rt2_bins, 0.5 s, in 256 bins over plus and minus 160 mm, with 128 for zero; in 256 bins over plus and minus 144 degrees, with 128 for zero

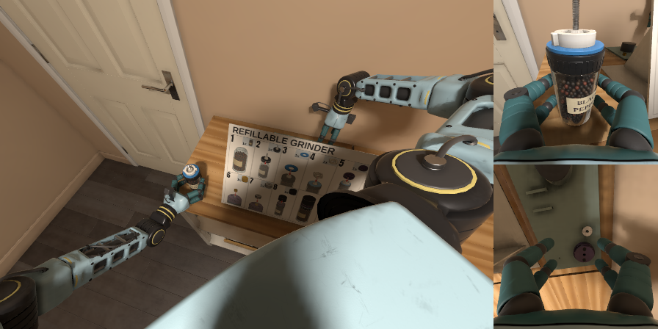R 341 -577 994, 0 1 -100, 49 -87 -1, 60, tips 19 -38 131, 19 38 131, -19 38 131, -19 -38 131. L 496 -75 929, 48 -86 -17, -88 -48 0, 49, tips 18 32 131, 19 -33 131, -19 -34 131, -19 33 131. Base. Head -35 57. Camera 110 -42 1555, 45 -31 -84, -57 -82 0

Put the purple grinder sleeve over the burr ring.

0 109 104 98 128 128 128 119 128 128 128 128 128 128 128 128 128 128 128 128 128 128 128 128 128 128 176 128 128 128 128 128 128 128 128 128 128 128 128 128 128 128 128 128
